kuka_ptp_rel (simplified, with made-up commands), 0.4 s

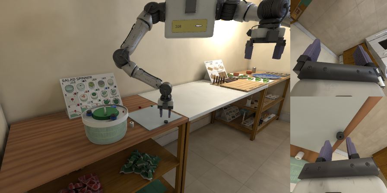R joints 36 31 -103 97 32 -63 88, 262 -122 67, 0 0 -100, 3 100 0, 41. L joints 59 56 -64 119 75 -98 58, 445 270 445, 0 0 -100, 0 100 0, 94. Torso joints 631. Base. Camera 1171 -84 498, -93 -17 -32, -18 98 -1

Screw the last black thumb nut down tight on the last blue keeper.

R: PTP_REL {A1 -0.12, A2 -0.41, A3 -0.27, A4 -0.15, A5 -0.31, A6 -0.03, A7 -0.49}
